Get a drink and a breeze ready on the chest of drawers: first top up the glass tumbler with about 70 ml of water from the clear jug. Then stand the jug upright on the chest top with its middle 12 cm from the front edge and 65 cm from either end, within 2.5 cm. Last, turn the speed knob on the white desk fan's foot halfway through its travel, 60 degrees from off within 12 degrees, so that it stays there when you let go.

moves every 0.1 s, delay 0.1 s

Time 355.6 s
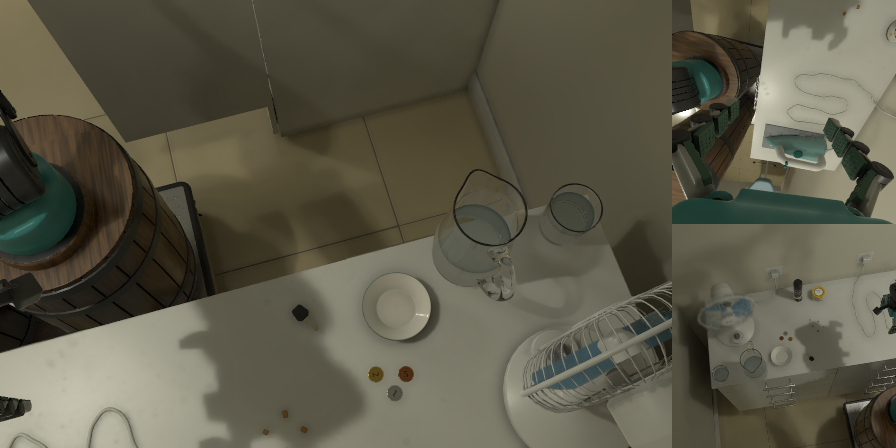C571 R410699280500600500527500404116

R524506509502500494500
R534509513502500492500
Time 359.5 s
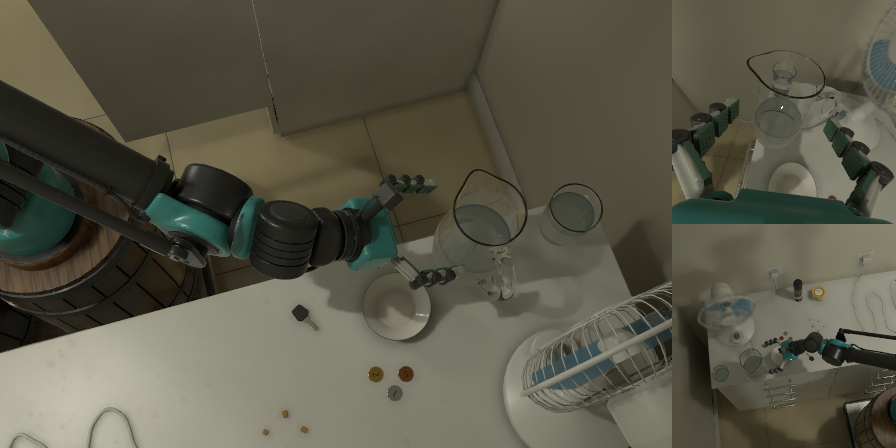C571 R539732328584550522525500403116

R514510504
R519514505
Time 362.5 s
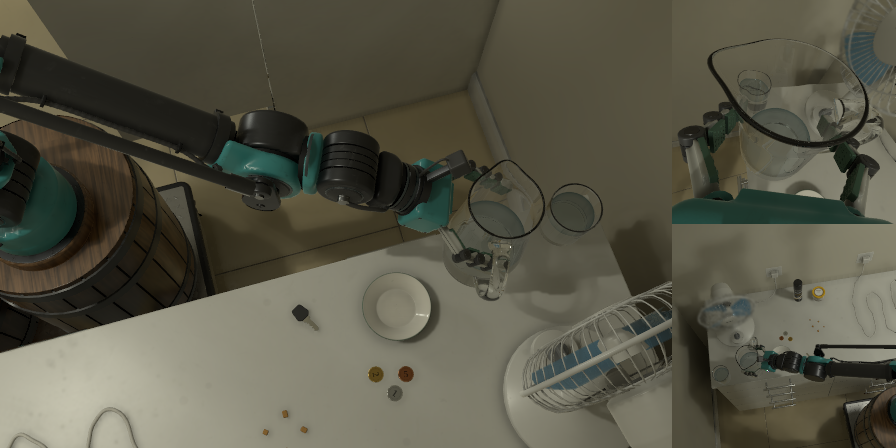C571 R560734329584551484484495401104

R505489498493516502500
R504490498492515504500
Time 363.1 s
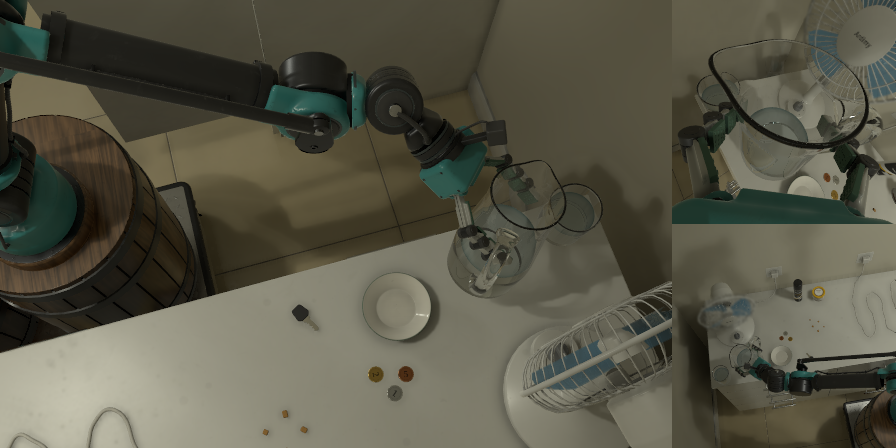C571 R564731327567551447452475416104

R505494497487510509500
R505496497486510509500
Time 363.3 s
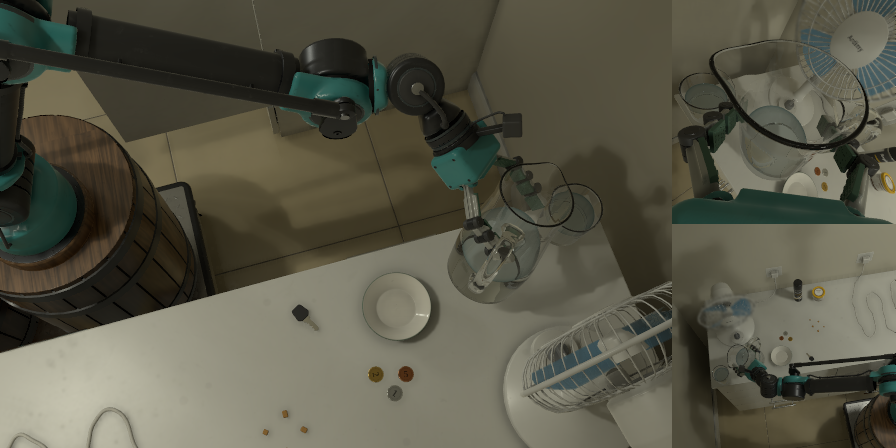C571 R566731326559550437446466423104

R506499496486508510500
R507500497486506511500
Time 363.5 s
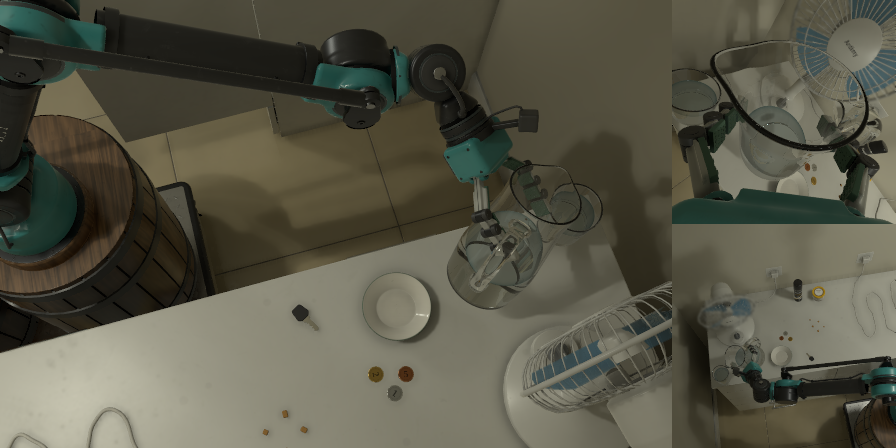C571 R567731325551546428443455431104

R507502496486505511500
R507504497486504511500
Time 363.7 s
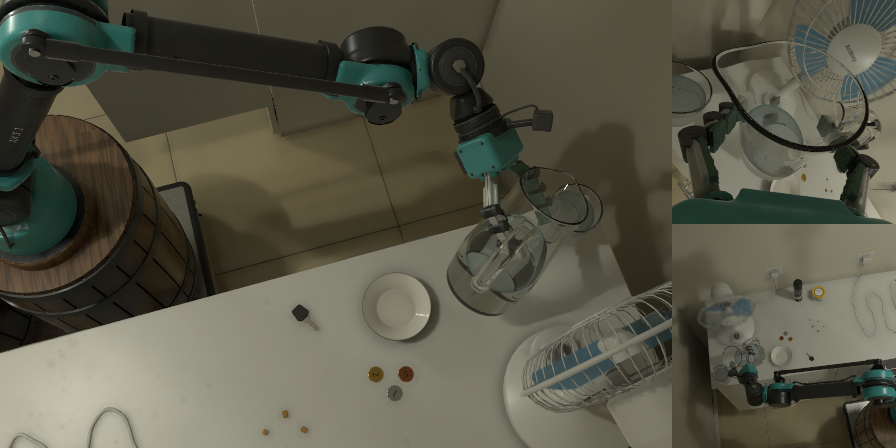C571 R569732325544543421444444439104

R508505497487502512500
R508506497487501513500
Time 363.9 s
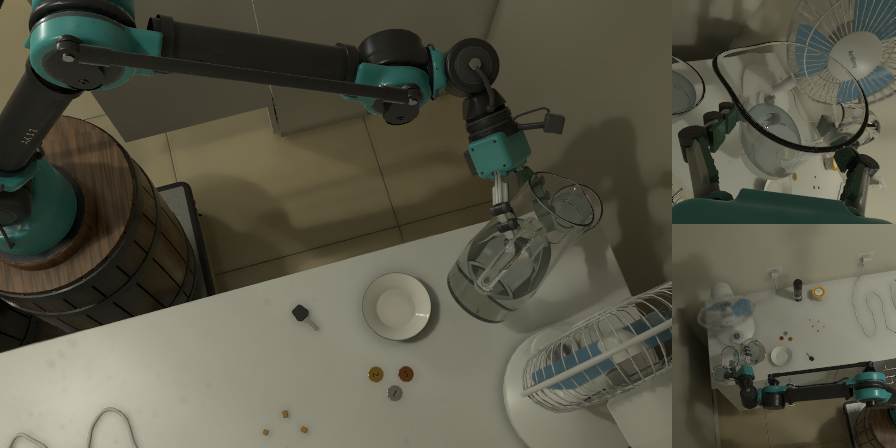C571 R571734324538538416447434447104

R507506497488500512500
R507506498489500511500
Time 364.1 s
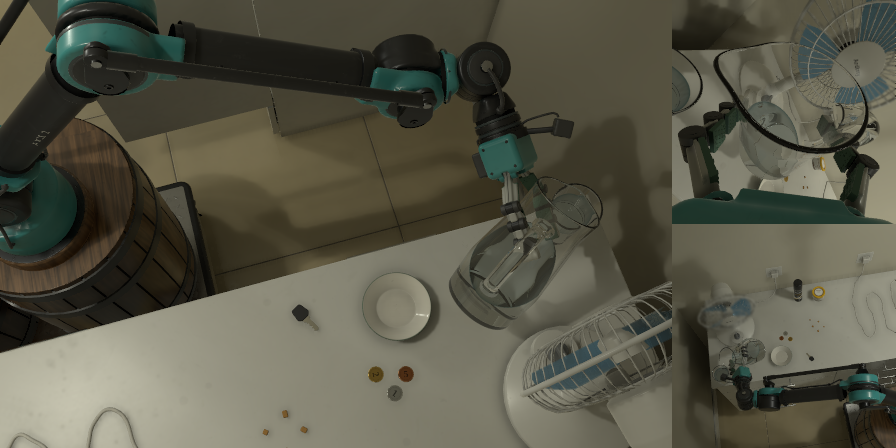C571 R573737323534533412452426453104

R504503499492500509500
R502500500494500506500
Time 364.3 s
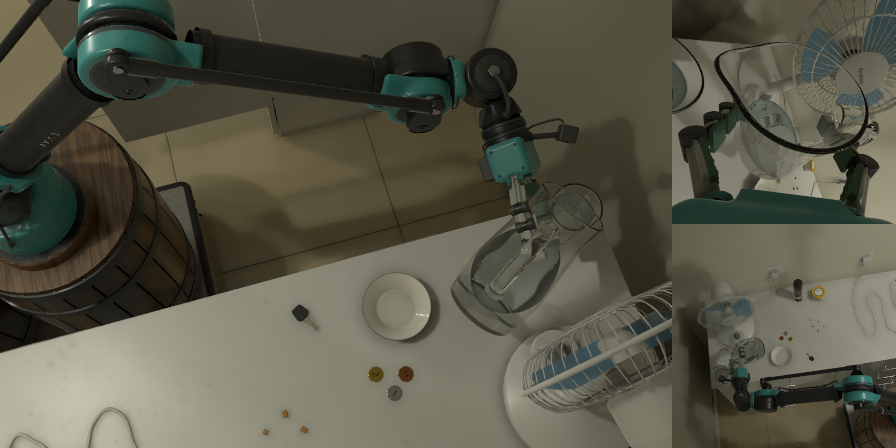C571 R575739322532529410458419459104

R500497501496500504500
hold
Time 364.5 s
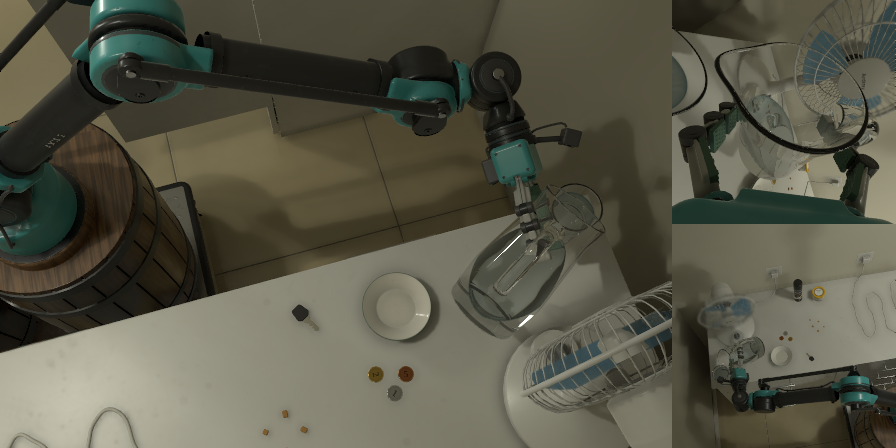C571 R576740321531527409461416462103

hold
R499497502496501504500
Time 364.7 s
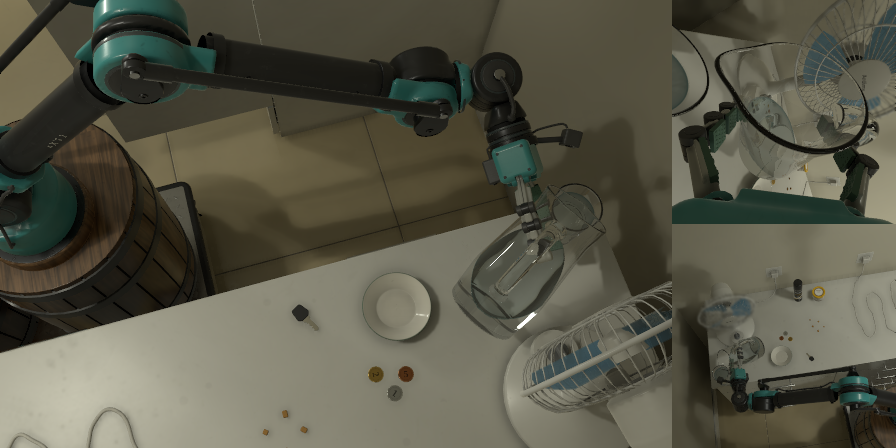C571 R576741322530527409461416462103

R499499503494501507500
R499497504492501508500
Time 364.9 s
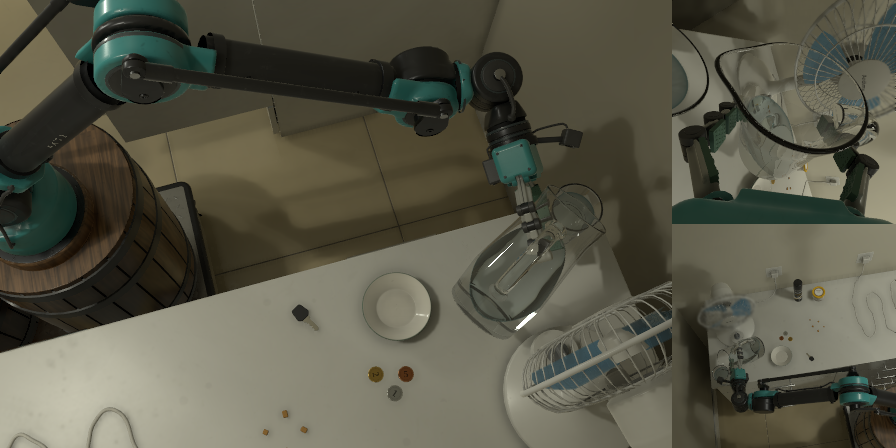C571 R576741322530527408462415463103

R499494502492500508500
R499494502493500507500
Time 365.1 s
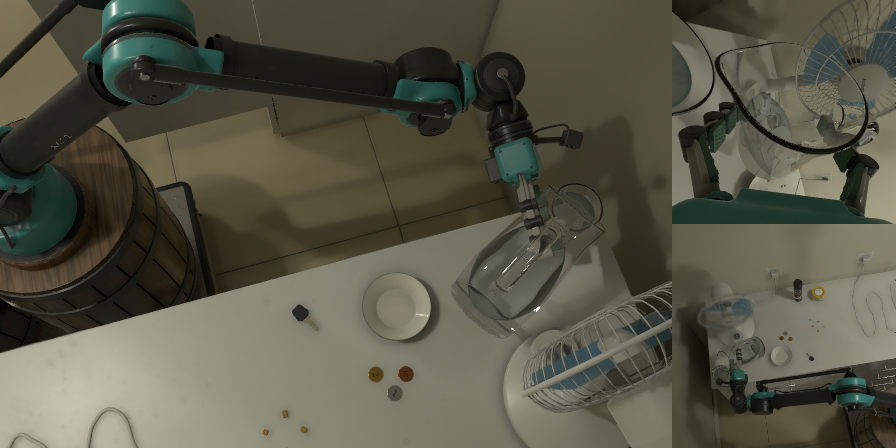C571 R576742322528524407466412468103

R500495501494500506500
R500496502494500506500
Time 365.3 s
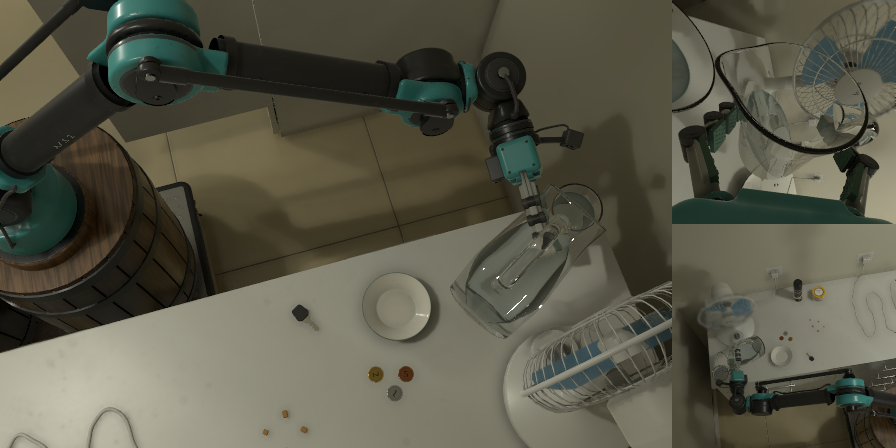C571 R577741322527521406470409471103

R499495502494500506500
R499494502495500505500
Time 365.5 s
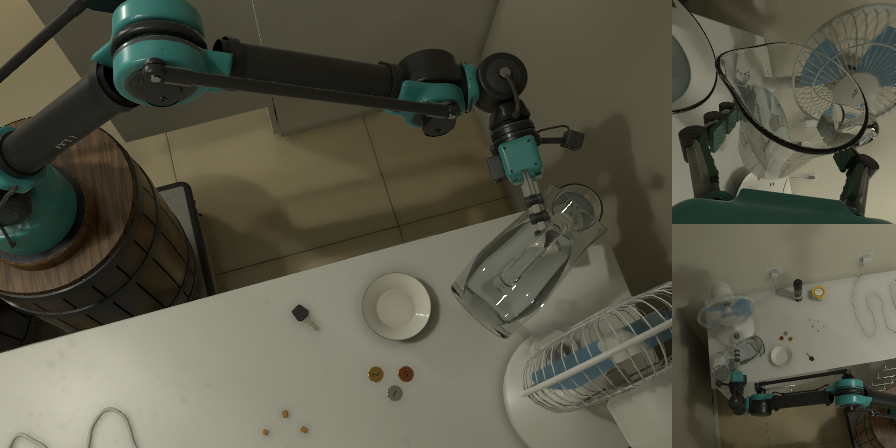C571 R577741323526519405473407474103

R499494501496500504500
R499495501496500504500
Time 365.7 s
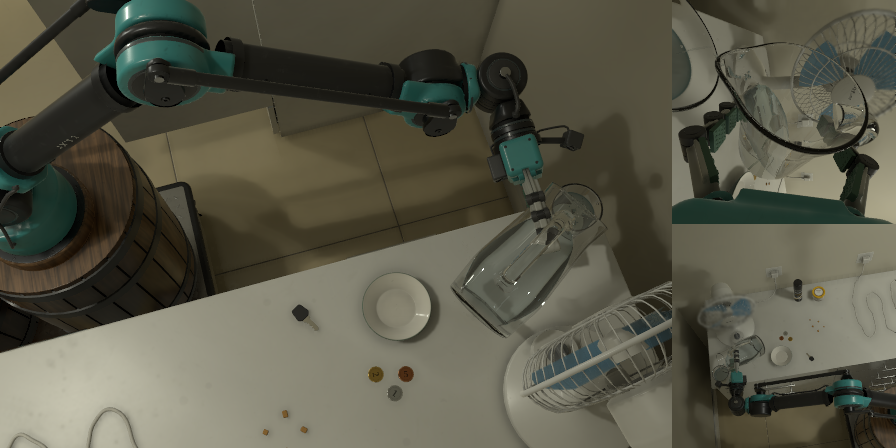C571 R577741323526517405475406476103

hold
R498495501497500503500
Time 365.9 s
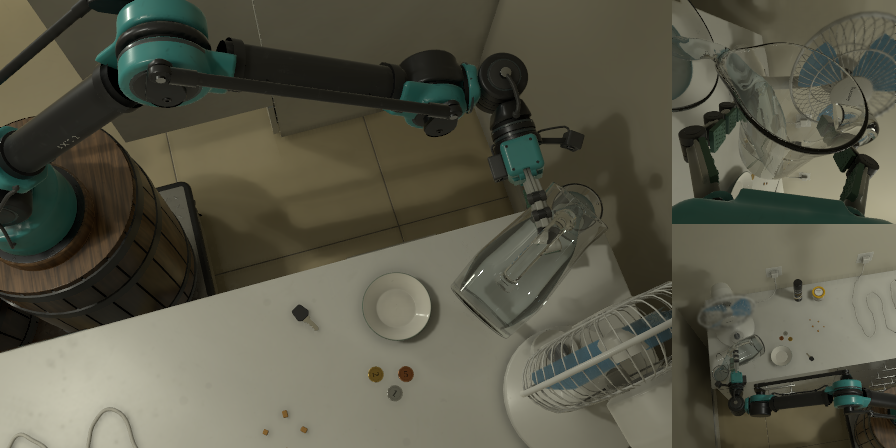C571 R577741323525516405476405478103

R498494501
R499495501497500503500
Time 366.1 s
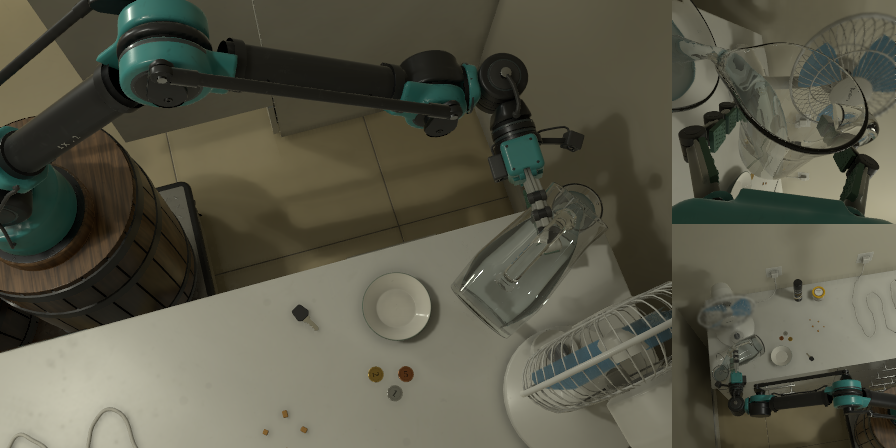C571 R577741323525516405477405478103

R499495502497500503500
R499495502497500504500
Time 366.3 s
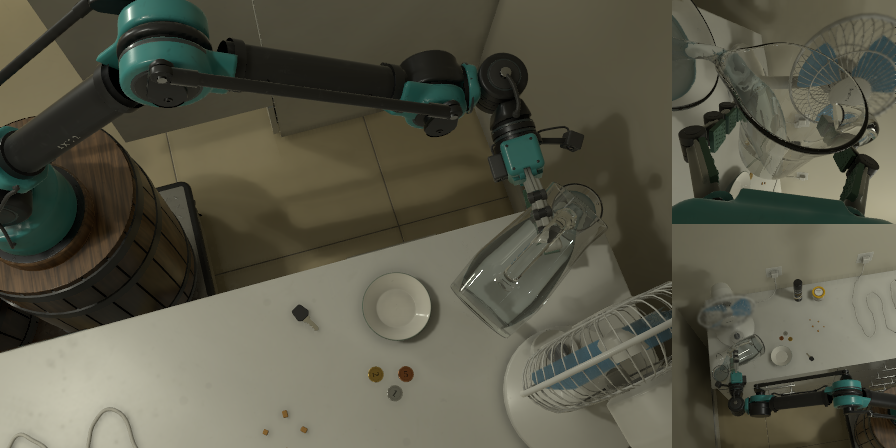C571 R577741323525515404477405479103

hold
R498494500499500501500
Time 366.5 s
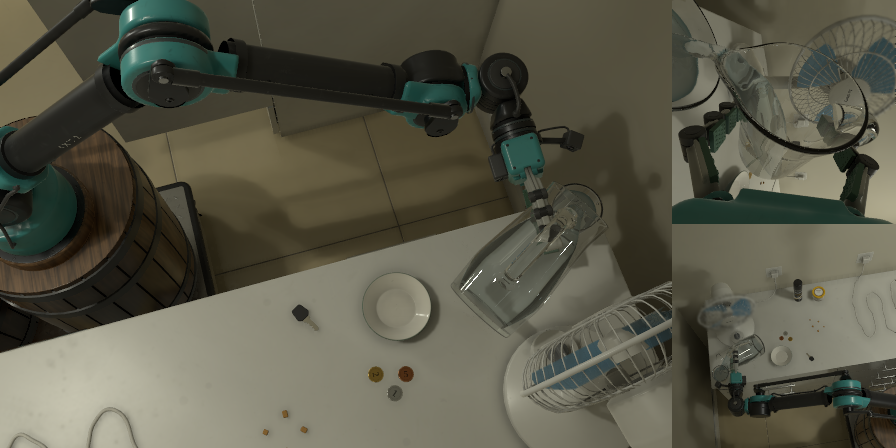C571 R577741323525515404479404480103

R498493500500500499500
R497494499502500497500
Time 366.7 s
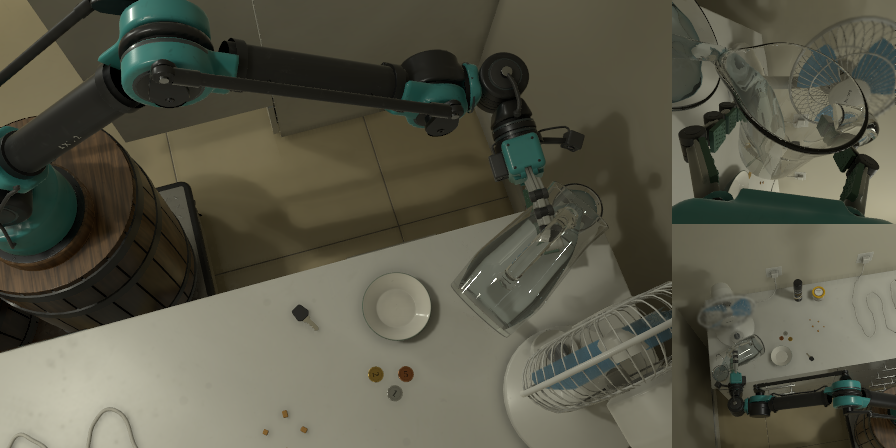C571 R577741323525515404478405479103

R497496499504500496500
R497496500504500497500
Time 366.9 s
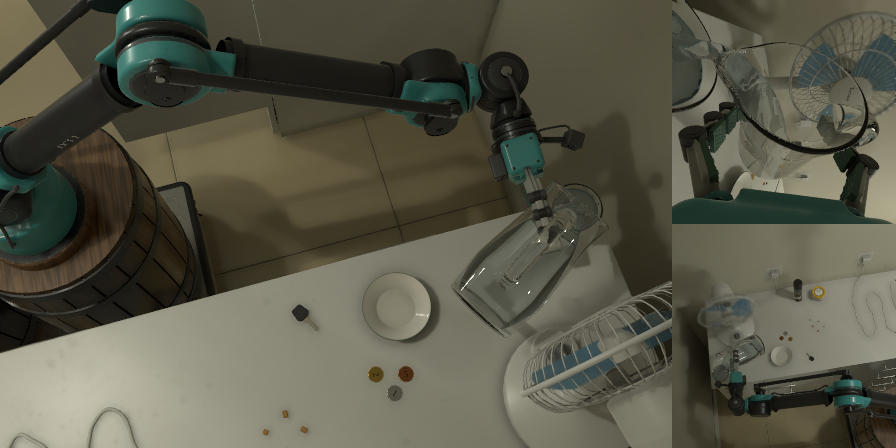C571 R577741323526517405474406476103

R497495500502500498500
R497492500501500499500
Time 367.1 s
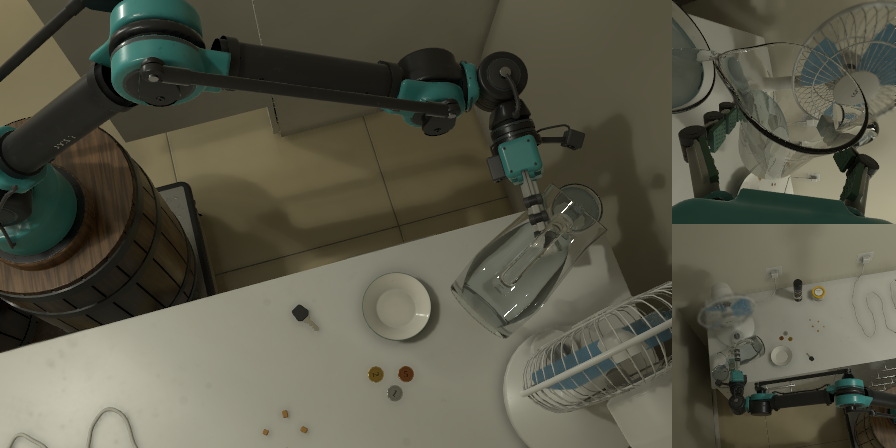C571 R577741323526521406470409471103

R498491501
R499492501498500502500
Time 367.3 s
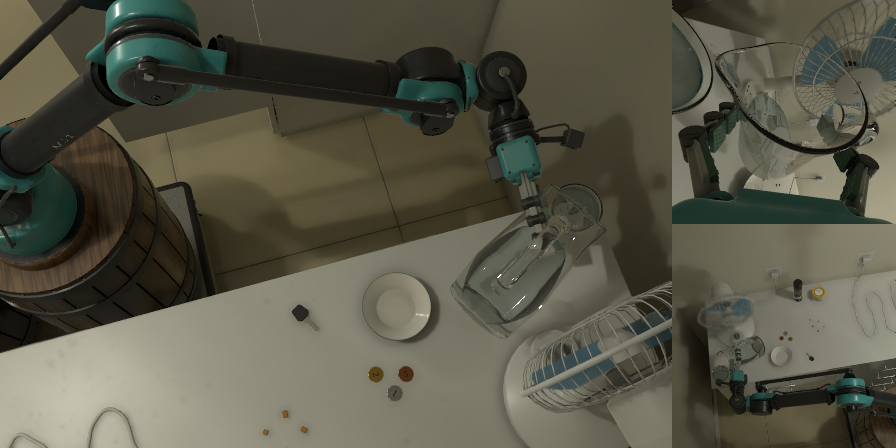C571 R576741322527523407467411469103

hold
R498495501
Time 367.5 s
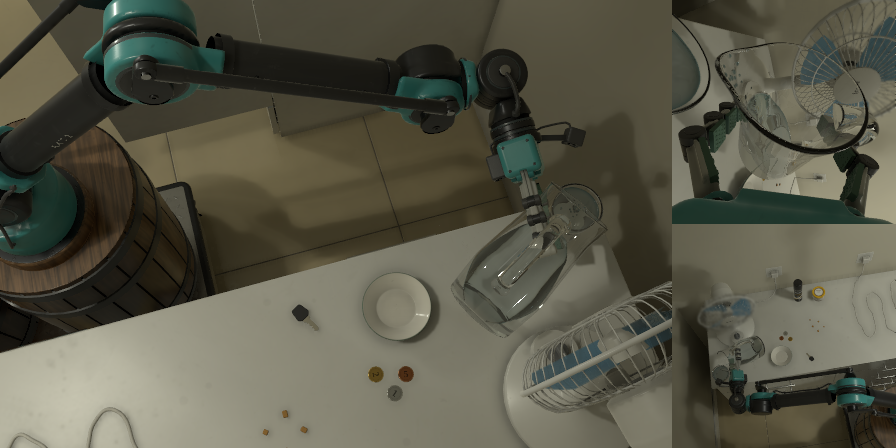C571 R577740322527523407467411468103

hold
hold
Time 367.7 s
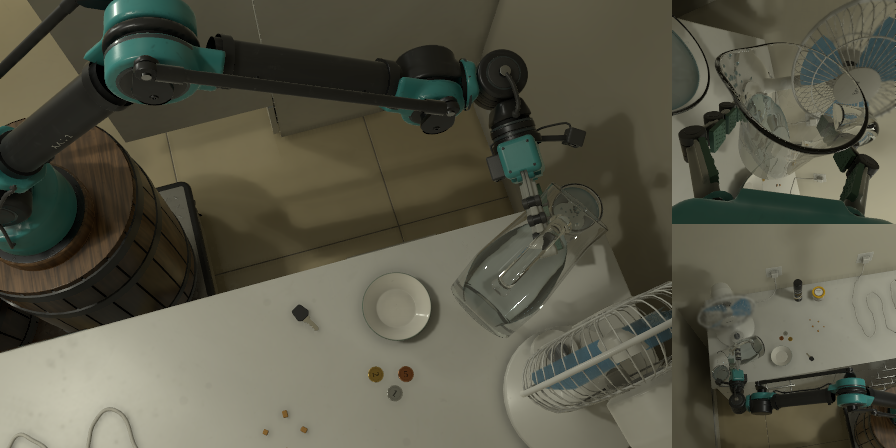C571 R577740322527523407467411468103

hold
hold
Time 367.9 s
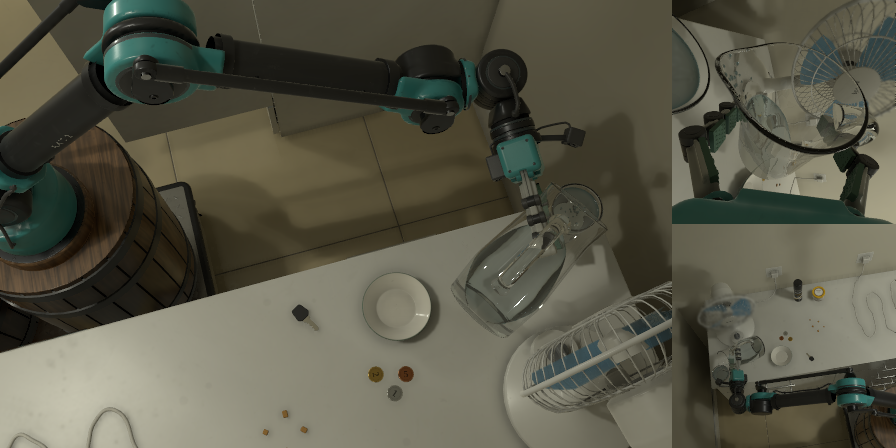C571 R577740322527523407467411469103

R498494500497500503500
hold
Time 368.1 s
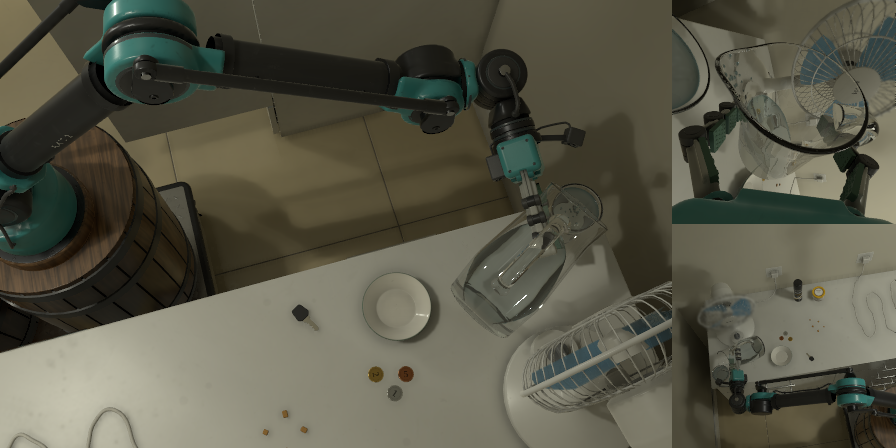C571 R577740322527523407467411469103

R498495501498500502500
hold
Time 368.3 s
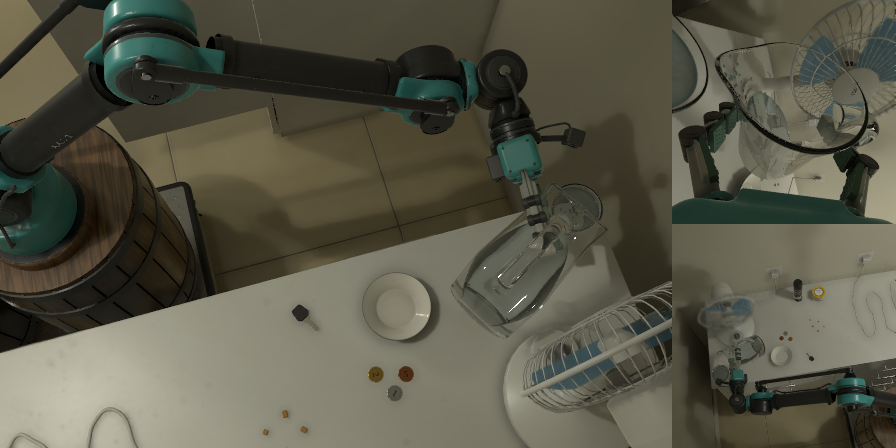C571 R576740322527522406468410469103

hold
hold
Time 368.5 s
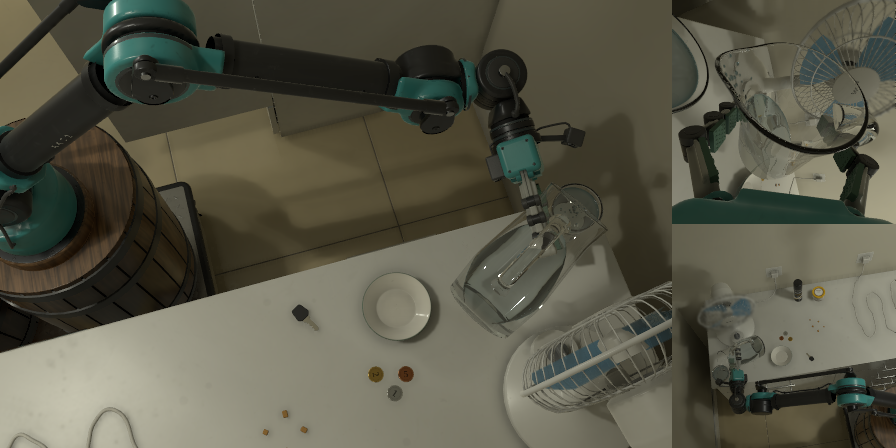C571 R576740322527523406468411469103

hold
hold
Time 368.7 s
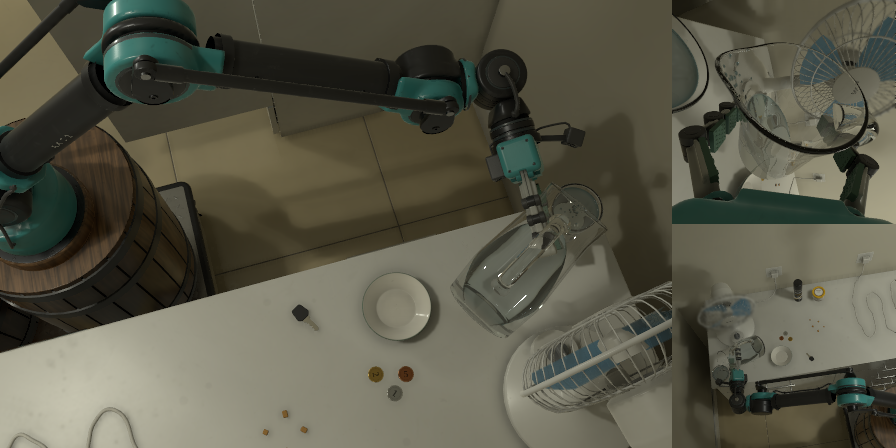C571 R576740322527523406468411469103

hold
hold
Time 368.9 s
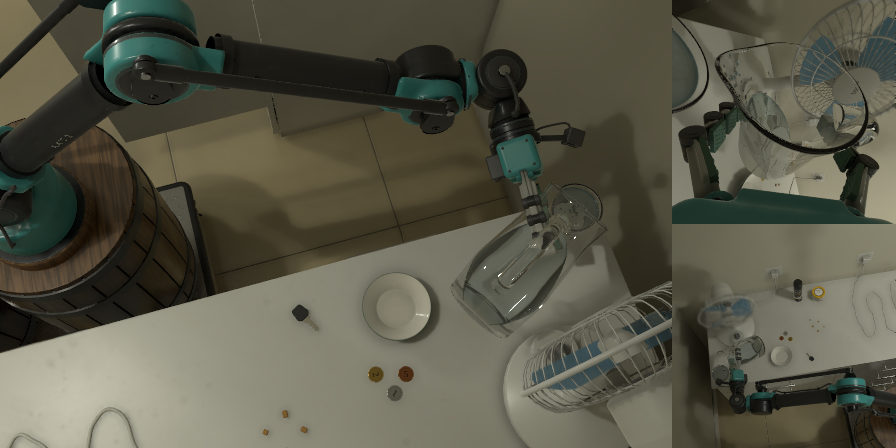C571 R576740322527523406468411469103

hold
hold
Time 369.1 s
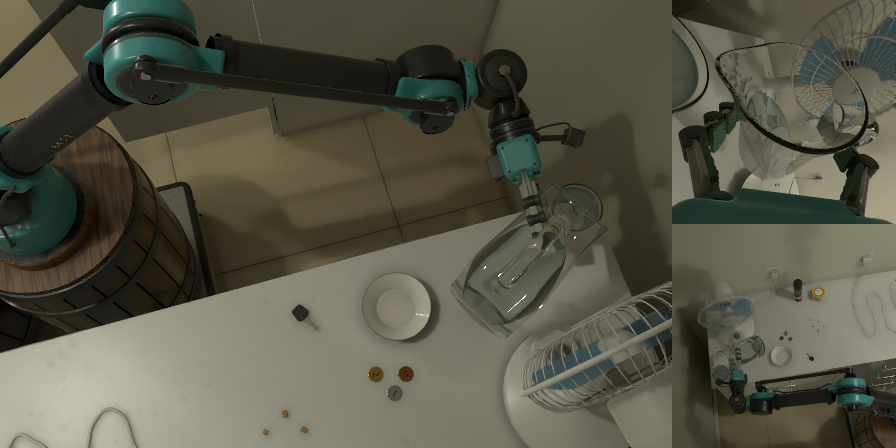C571 R576740322527523406468411469103

hold
hold
